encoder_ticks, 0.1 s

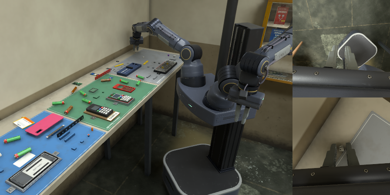R joints 59 53 -42 37 23 52 17, 227 -884 883, -5 -42 -91, -99 12 0, 20. L joints -26 -30 -52 112 -42 80 16, 200 471 1025, 0 0 -100, 58 -82 0, 15. Torso joints 497. Base. Camera 772 1070 1535, -27 -83 -49, -95 31 1
2719,2654,1575,2474,2305,2643,2243,20,1757,1708,1456,3323,1572,2963,2225,15,497,0,0,2048

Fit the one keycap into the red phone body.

2713,2650,1573,2485,2304,2638,2243,20,1757,1708,1455,3323,1572,2963,2225,15,497,0,0,2048
